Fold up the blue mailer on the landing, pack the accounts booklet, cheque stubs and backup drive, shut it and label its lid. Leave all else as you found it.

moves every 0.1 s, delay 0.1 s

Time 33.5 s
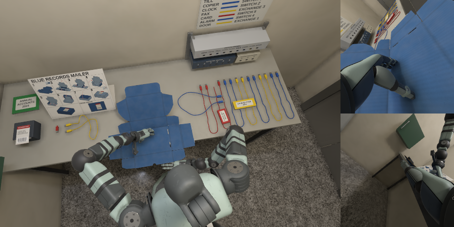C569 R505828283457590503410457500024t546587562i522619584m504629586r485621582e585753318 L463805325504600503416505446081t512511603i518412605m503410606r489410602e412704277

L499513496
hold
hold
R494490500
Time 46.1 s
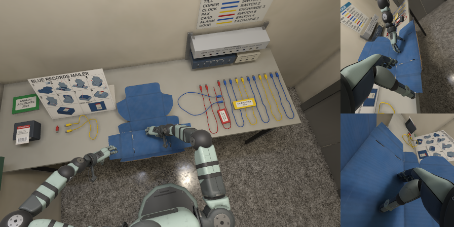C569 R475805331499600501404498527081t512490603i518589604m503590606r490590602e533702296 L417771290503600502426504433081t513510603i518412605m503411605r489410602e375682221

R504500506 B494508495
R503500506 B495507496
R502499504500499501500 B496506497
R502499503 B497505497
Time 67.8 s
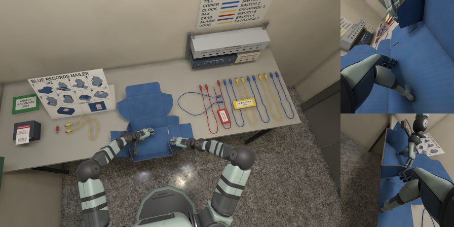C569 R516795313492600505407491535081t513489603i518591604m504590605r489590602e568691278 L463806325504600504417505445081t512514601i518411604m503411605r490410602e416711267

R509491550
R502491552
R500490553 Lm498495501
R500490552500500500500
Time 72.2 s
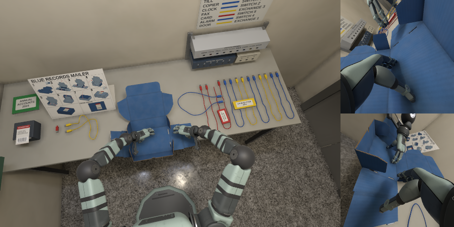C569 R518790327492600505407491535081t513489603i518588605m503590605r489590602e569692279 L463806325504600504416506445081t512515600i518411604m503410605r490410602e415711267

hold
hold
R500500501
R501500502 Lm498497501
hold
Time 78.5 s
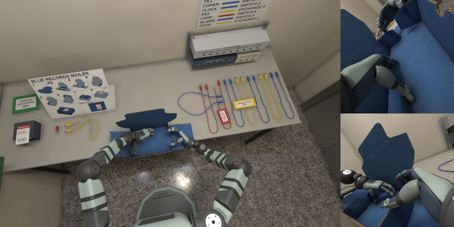C569 R500789323402513488486480597064t515497604i517574605m503574605r491575602e584744274 L463806325505600504416506445081t512515600i518411604m503410605r490410602e415712267

R499505504504500501500t498505500m500499500
R499505504505500501500
R499505504505500500500t498508500i500495500m500497500
R499505505505500500500t498515499i500491499m500495499
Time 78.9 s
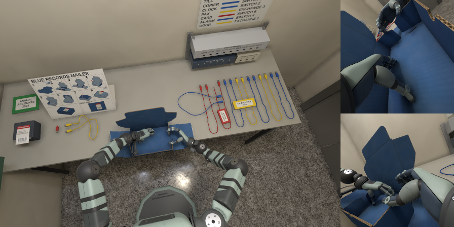C569 R500789324401512489486472595055t516505605i517572605m503572605r491571602e582748274 L463806325505600504416506445081t512515600i518411604m503410605r490410602e415712267

R499506505505500501500t498520498i500489499m500494499
R500506503503500501500t498513499i500495500m500497500
Rt498502500i500501501m500500501
R500504503t498494501i500505501m500502501 Lm498498501
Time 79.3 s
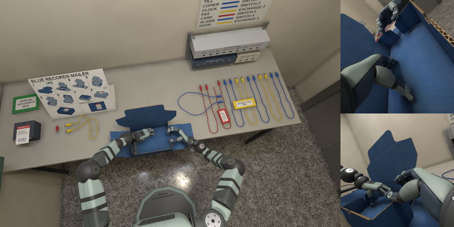C569 R500789325401512489486465592029t515522604i517562605m504567604r492570602e579750274 L463806325505600504416506445081t512515600i518411604m503410605r490410602e415712267

Rt498491501i500505500m500503500
Rt498491501i500504500
Rt498492500i500503500
Rt498493500i500503500
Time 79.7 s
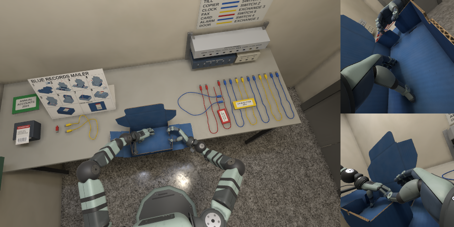C569 R500789325401512489486464592038t515518605i517567605m504569605r492571602e579750274 L463806325505600504416506445081t512515600i518411604m503410605r490410602e415712267

Rt497493500m500501500
Rt497494500
Rt497494500i500501500 L499508498497499503500t500492504i500507501m500503500r500503500
Rt497494500 L499499498498500502500t500487504i500510501m500507500r500507500
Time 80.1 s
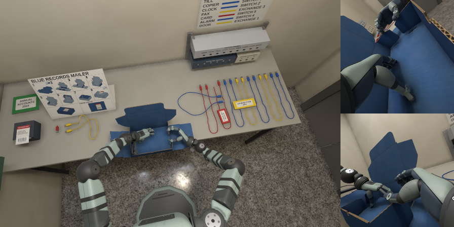C569 R500789325401512489486464592043t516514605i517570605m504571605r492571602e579750274 L463806325504600504416506445081t512515600i518411604m503410605r490410602e415712267

L498485497499500501500t501484504i500507501m501511500r500510500
L496468495i500505500m500512500r500510500
L493456492499500501500i500505500m500505500r500504500
L490452489t500496500m500504500r500504500
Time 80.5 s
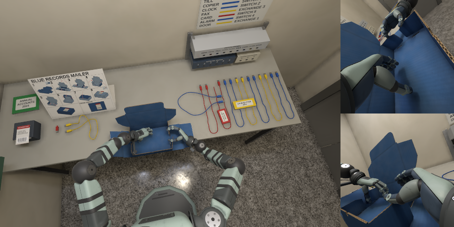C569 R500789326401512489486464592046t516512605i517570605m504571605r493570602e580750274 L462797323503600503416504445066t513500605i518421605m503421605r490422602e414704265

L480459486499501499500t500486500i500507501m500504500
L466473481501503497500t500501500i500501500m500501500r500500499
L456483477503505495500t500498500i500502500m500501500r500501500
Ri500501500 L453486476503505494500t500505499i500498499e458496471
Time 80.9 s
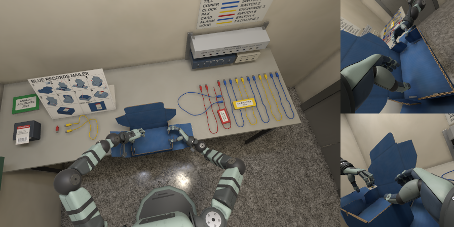C569 R500789326401512489486464592046t516512605i517570605m504571605r493571602e580750274 L451781316506600504415507448056t513494605i518426606m503424605r490423602e406690256

L453487477503505494500i500498500r500501500
L453487477503505494500
L453491479503505493500t500501500
L451497483503505493500
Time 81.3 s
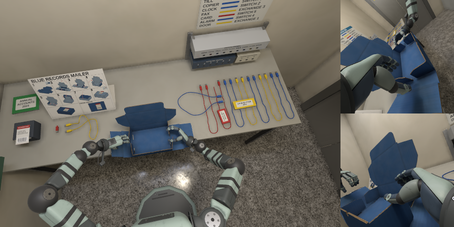C569 R500789325401512489486464592046t516512605i517571605m504571605r493571602e579750274 L430775306516598509413518455060t512497604i518424605m503424605r490424602e388688242

L449503488503506493500
L449507492503507492500
L451512494503507491500
L454517496504507491500
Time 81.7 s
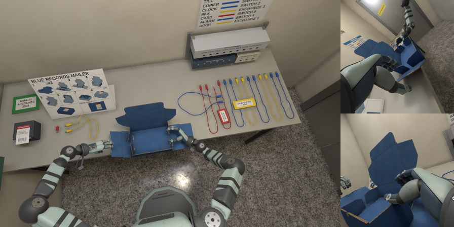C569 R500789325401512489486464592046t516512605i517571605m504571605r493571602e579750274 L409776302529595512412532465060t512497604i518424606m503424605r490424602e377697233

L469528499504505491500
L491541505503502491500
L511541509502500493500
L526529508502500494500
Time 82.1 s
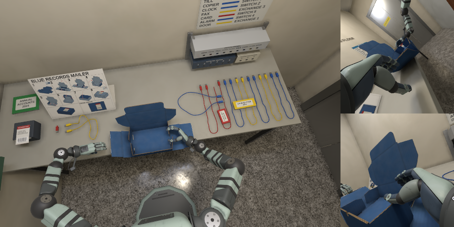C569 R499789325401512489486464592046t516512605i517571605m504571605r493571602e580750274 L399790303543589515415545472060t512497604i518424606m503424605r490424602e372720234

L534511507
L535496506501502499500
L532484507500504500500
L529476507499506501500
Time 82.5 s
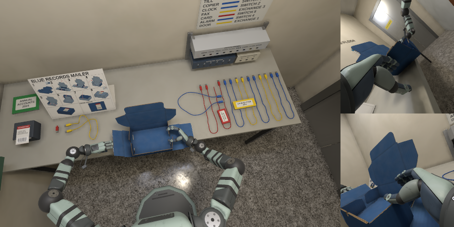C569 R499789325401512489486464592046t516512605i517571605m504571605r493571602e579750274 L413793306547587515417550475060t512497604i518424606m503425605r490424602e375726238

L528473508499507502500
L530477509500507502500
L533484511500507500500
L536492511500506499500m500499500
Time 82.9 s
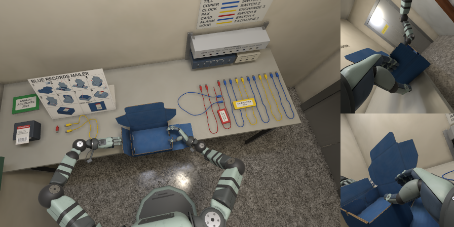C569 R499789325401512489486464592046t516512605i517571605m504571605r493571602e579750274 L425783310546588510414548484059t512497604i518424606m503425605r490424602e379717244

L536502510500503498500
L535511508500501498500e511513512
L531521505501500498500e511518512
L525529503
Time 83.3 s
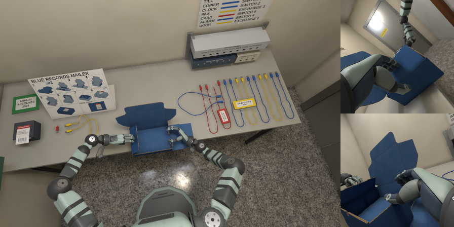C569 R499789325401512489486464592046t516512605i517571605m504571605r493571602e579750274 L441785313549587508414550488058t512497604i518427606m503425605r490424602e385719250

L516527502500500500500i500497499
L507515501i500499499
Lm500499500
L500502499
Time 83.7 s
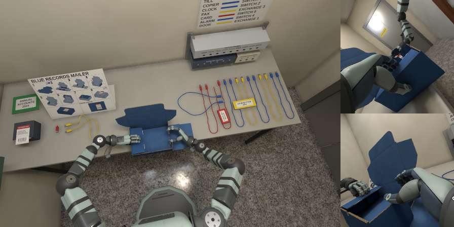C569 R500789325401512489486465592046t516512605i517571605m504571605r493570602e579750274 L446793314550586508415551488061t512497604i518424605m503423605r490424602e389726254

Li500501501
L500503499499500502500t500497500i500503501r500503500
L500506499499500505500t500494500i500502500r500505500
L500508498498500508500i500501500r500505500
L500509498498500509500t500495500r500501500
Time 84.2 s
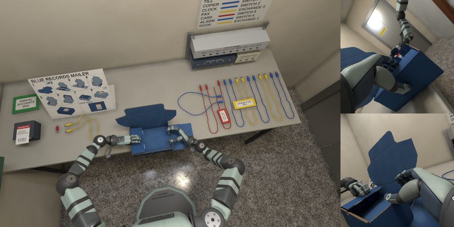C569 R500789325401512489486465592046t516512605i517571605m504571605r493569602e580750274 L446793314548587508413549488058t513495604i518424605m503423605r490426602e390724255

L499508499498500509500t500498500i500503500m500501500
L499508499498500509500t500493500i500507500m500503500r500501500
L498507499498500509500
L498506499498500509500t500494499i500506500m500503500
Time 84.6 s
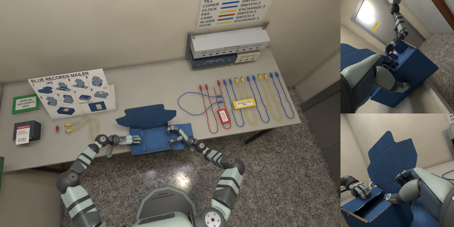C569 R500789325401512489486465592046t516512605i517571605m504571605r493569602e580750274 L446796314537593506408537487053t513490604i518426605m503424605r490427602e393719257

L498506499499500508500t501495499i500506500m500503500r500501500
L498506499499500508500i500507500m500503500
L497506499498499508500t500496500m500503500r500501500
L498505499498499508500t500496500i500506500m500503500
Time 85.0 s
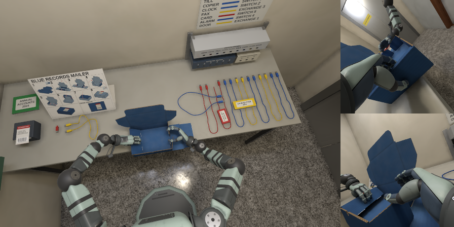C569 R500789325401512489486465592046t516512605i517571605m504571605r492569602e580750274 L445799314525597504404526486043t513484604i517430605m503427605r490429602e396715259

L497505499499500507500t500496500m500503500r500501500
L497505499499500507500t500496500i500505500m500503500
L497505499499500506500t500496500i500505500r500501500
L497505499499500506500m500502500
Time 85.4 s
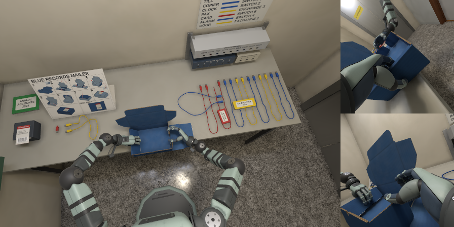C569 R500789325401512489486465593046t516512605i517571605m504571605r492569602e580750274 L444801314515599502402515485036t513481604i517433605m503431605r490429602e399711260

L497504500499500505500t500497500i500505500m500503500r500501500
L497503500499500504500t500496499i500506500m500503500r500501500
L497503499500500504500t500495499i500506500m500503500r500501500
L498502499500500502500t500494499i500507500m500503500r500501500
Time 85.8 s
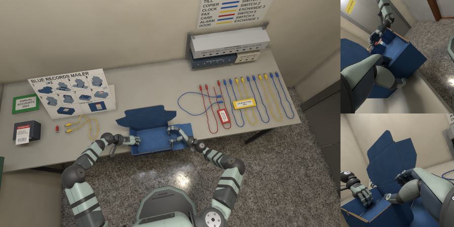C569 R500789325401512489486465593046t516512605i517571605m504571605r492569602e580750274 L443802313507600501401507485029t513477604i518436605m503434605r490430602e402709261

Lt500494499i500507499m500504500r500502500
Lt501493498i500508498m500504499
R499500500500500500500 L499500500t501492498i500509498m500504499r500502500
Lt501491497i500510498m500504499r500502500
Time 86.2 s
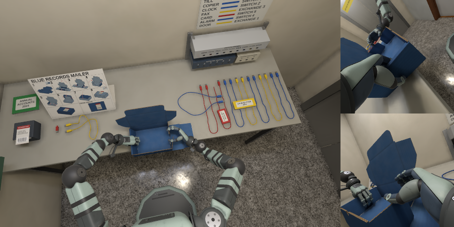C569 R500789325401512489486465593046t516512605i517571605m504571605r492569602e580750274 L443803313506600501401506485022t513473603i518439605m503438605r490432602e403709262

Lt501490497r500502500
R500501499 Lt501489496i499510498r500502500
Lt501487496i499511498r500502500
Lt501486495m500504499r500503500
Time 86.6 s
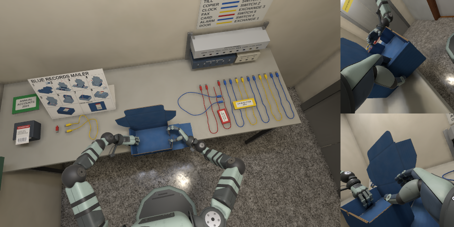C569 R500789326401512489485465592047t515511605i517571605m504571605r491569602e580750274 L443803314506600500401506485020t513472603i518440605m503439604r490434602e403709262

L499499499t501485495i500512497
L499498499t502484494i500513497m500505499r500503500
L498497499t502483493i500514496r500503500
L498497499t502482493i500515496m500506499r500503500
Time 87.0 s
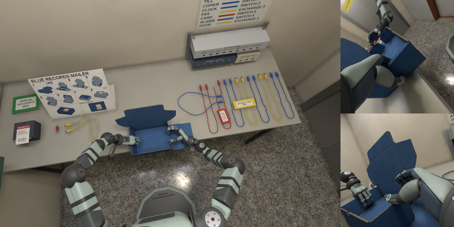C569 R500789326401512489485465592047t515511605i517571605m504571605r491570602e580750274 L442802313506600500401506485019t513472603i518440605m503440604r490437602e402708261

L497497499t502481493r500503499
L497497499500500499500t502481492i499516495m500506498r500503499
L497497499501500496500t502480491i499517495m500507498r500503500
L497498499502500493500t502480491i499518495m500508498
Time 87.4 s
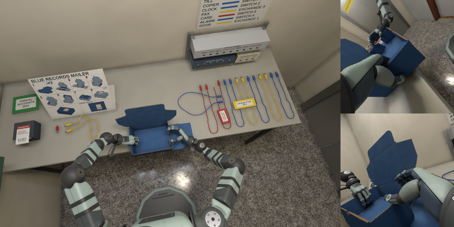C569 R500789326401512489486465592047t515511605i517571605m504571605r491570602e580750274 L442801313506600500401506485015t514469602i518442605m503441605r490440601e402708261

L497499499502500491500t502480491r500503500
L498499499501500491500t502480490i499517494m501507498r500503499
L499498499501500491500t503480490i499516494m501506498r500504499
L499498498502500492500t503480489i500516494m500506498
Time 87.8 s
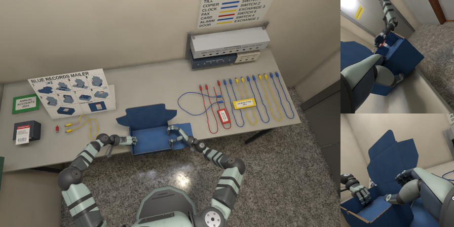C569 R500789326401512489486464592047t515511605i517571605m504571605r491571602e580750274 L441801313518598503403518485004t513464601i517448604m503446604r490444601e397713259

L498497498502500491500t503478488
L498497499502501491500t504476487r500502500
L498497499t504473485m500503499r500502500
Lt504471483r500502500
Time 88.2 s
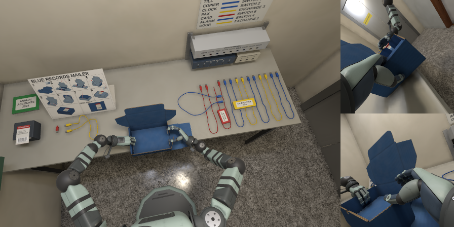C569 R500789326401512489486465592048t515510605i517571605m504571605r491571602e580750274 L440801313528596504405528485005t513467602i518450604m503449603r490447601e393717257

Lt505470482i498514494r500502500
hold
hold
Lr500503499
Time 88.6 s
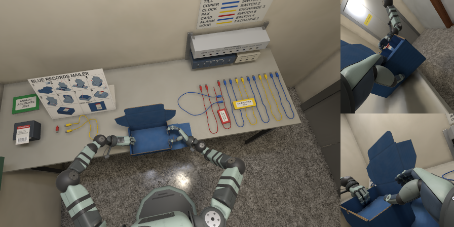C569 R500789326401512489486465592048t515510605i517571605m504571605r491572602e580750274 L440800313528596504405528486005t513467603i517450603m503449603r490448601e393717257

L500497498500500497500
L499497498500500498500
L498497498501500498500
L498498498501500498500
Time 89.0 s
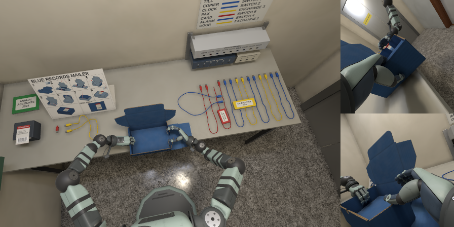C569 R500789326401512489486465592048t515510605i517571605m504571605r491572602e580750274 L440800313526596504405527486004t513467602i516450603m503449603r490449601e393716257

L498498498500500498500
hold
L499498499
hold
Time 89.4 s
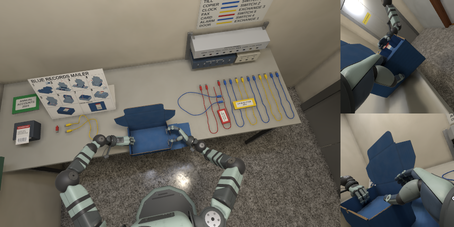C569 R500789326401512489486465592049t515510605i517571605m504571605r491572602e580750274 L439800313526597504405526485004t513466602i516450603m503449603r490449601e393716257

hold
L501500498500500500500t504474485i500512496
L502501499500500503500t503481491i501508498m501500500r500502500
L504502499500500504500t502486494i501505499m500499500r500501500
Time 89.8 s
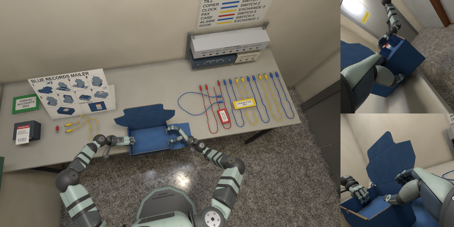C569 R500789326401512489486465592049t515510605i517571605m504571605r491572602e580750274 L439800313523597504404523485004t513466602i516450604m503449603r490448601e394715257

L504503499499500504500t501489496i501503499m500498500
L504503499499500505500t501492497i500502499
L504503499499500506500t501493498i500501500
L504504499499500506500t501495498m500499501r500501500
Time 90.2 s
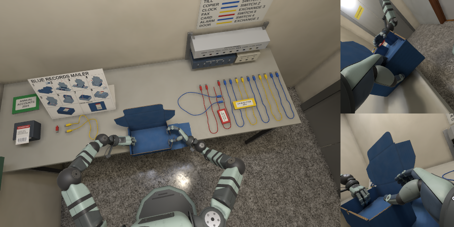C569 R500789326401512489486465592048t515510605i517571605m504571605r491572602e580750274 L439802313515599503402516485007t513467603i518449604m503447603r489448601e397712259

L504504499498500506500t501493498m500500501
L504504499498500507500
L504504499499500506500t500494498i500501500
L503503499499501504500t500495499
